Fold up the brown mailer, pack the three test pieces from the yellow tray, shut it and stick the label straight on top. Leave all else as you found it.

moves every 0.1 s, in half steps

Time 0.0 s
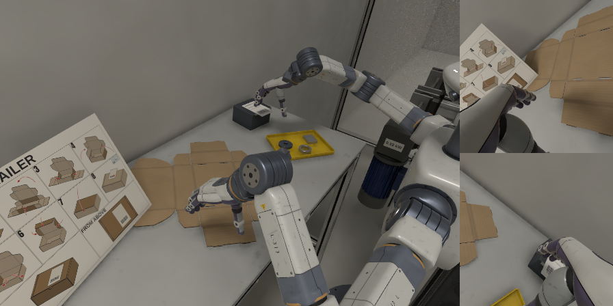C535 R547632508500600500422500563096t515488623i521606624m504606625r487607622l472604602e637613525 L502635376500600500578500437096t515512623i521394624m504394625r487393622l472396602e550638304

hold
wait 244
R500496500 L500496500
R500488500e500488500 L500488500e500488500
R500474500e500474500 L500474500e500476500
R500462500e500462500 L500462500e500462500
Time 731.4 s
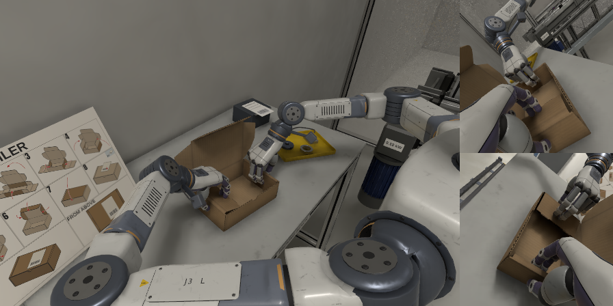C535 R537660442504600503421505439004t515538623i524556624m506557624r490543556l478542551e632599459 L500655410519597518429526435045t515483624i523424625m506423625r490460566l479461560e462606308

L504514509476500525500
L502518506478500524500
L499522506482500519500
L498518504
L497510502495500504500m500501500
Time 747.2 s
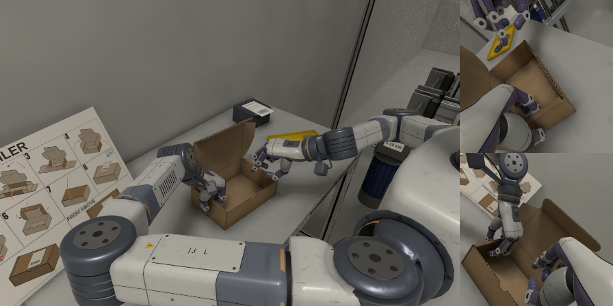C535 R532636420464592515415461535032t517524620i517582629m505559612r490540566l478538559e636613455 L497660408496600496427495432009t515464624i524440625m507440625r491459562l479460557e462597318

Rt497458513i504529497m500550524l501501500
Rt499476499i503516496m501534506
Rt500491498i503507498m501516500 Ll500500501
hold
hold
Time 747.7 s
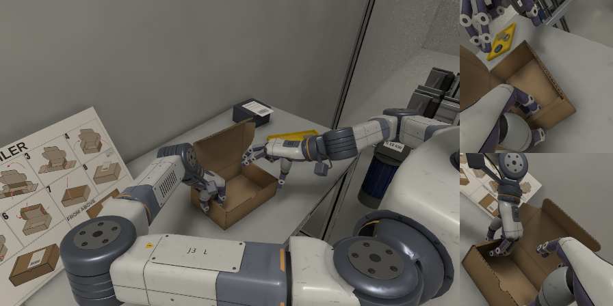C535 R532636420464592515415461535096t516488623i524606624m506606625r490540566l479539559e636613455 L497660408496600496427495432009t515464624i524440625m507440625r491459562l479460557e462597318

R520504540499478486500t499510501i500491501m500489500
R540506580498458471500t499514501i500488501m500488500 Lt500499500r500500501
R551502604496450465500t500507500i500488500m500488500 Lt500502500i500498500m500498500r500500501
R550500600496450468500t500504500i500496500 Lt500504500i500496500m500496500r500500499
R544498597495452471500t500503500m500498500r500500499 Lt500509500i500491500m500492500r500500501
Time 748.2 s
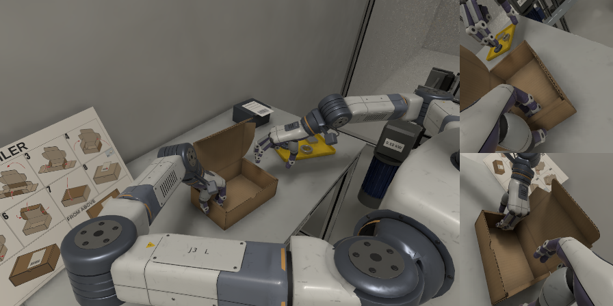C535 R543638439484599504401484502078t515500624i524593625m506592625r490540566l479539559e653597456 L497660409496600496427495432014t515467624i524438625m507438625r491459562l479460557e462597318

R542498596495452471500t500511501i500497501m500496500r500500498l500500499 Lt500517500i500486500m500485500r500500502l500500501
R542500596496470475500t500504500i500498500m500498500r500500499l500499500 L500484500502500499500i500488500r500501504
R542504599496498481500t500499500m501500500l500500501 L504456502503498498500t500509500r499501504l500500501
R539508601497528490500m500501500r500500501l500500501e522492493 L506430505506496495500r499500503l500500501
R536510603499550496500m500501500e528490491 L506416505506494495500r500500501
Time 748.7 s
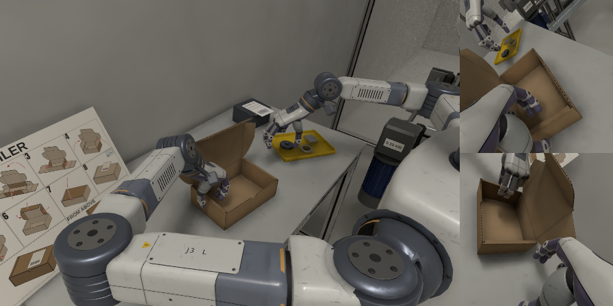C535 R553639463500600500400500498073t515503625i524591626m506591625r490540566l478539560e658592455 L498651409498600499428498431043t515483624i524424625m507424625r490460566l478460559e461595316

R533512603500562500500e524490492 L495426476505484496500
R531512604500564500500 L473444438502468499500
R531510604502564499500 L455462404500456500500
R530508603502564499500 L449468393502454499500e503474362
R530510603502564499500 L445476394502458499500e515478364
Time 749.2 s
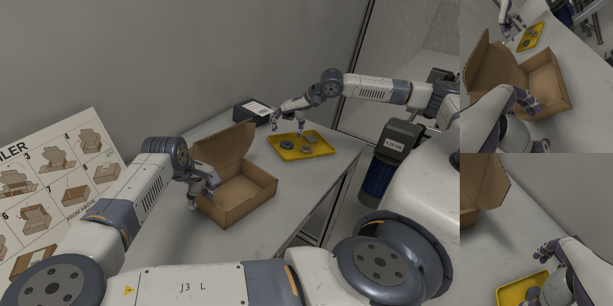C535 R561641489500600499414500551073t515503625i524591626m506591625r490540566l478539560e662591454 L489638391499600501452500412044t515483624i524424625m507424625r490460566l478460559e460588294

R531512604502564499500 L442484396499462498500
R526510581502550499500 L438490399497464500500
R511504542503526500500 L437490400499464498500
L451492422500472500500
L477496460
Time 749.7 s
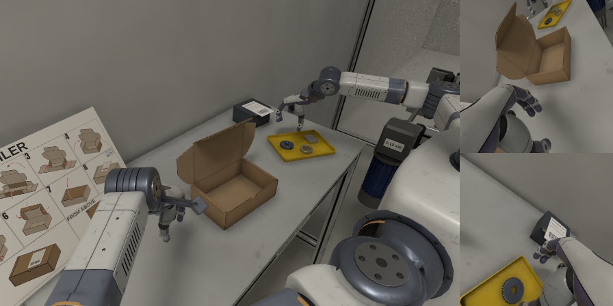C535 R565643502500600500431500573073t515503625i524591626m506591625r490540566l478539560e660591455 L476636368500600501478501402044t515483624i524424625m507424625r490460566l478460559e468586264

R499502498 L494500492
hold
hold
hold
hold
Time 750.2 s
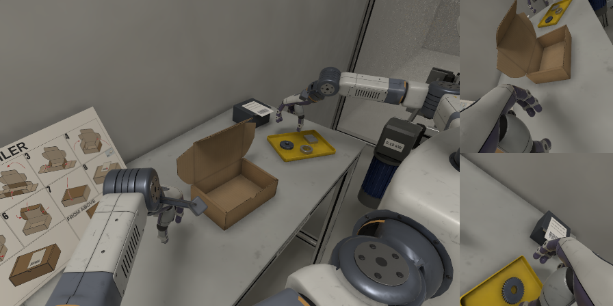C535 R565643502500600500431500573073t515503625i524591626m506591625r490540566l478539560e660592455 L476636368499600500478500402044t515483624i524424625m507424625r490460566l478460559e469586263

R500498497 L500498497
R500498497 L502498496
hold
R499498498 L502498499
hold
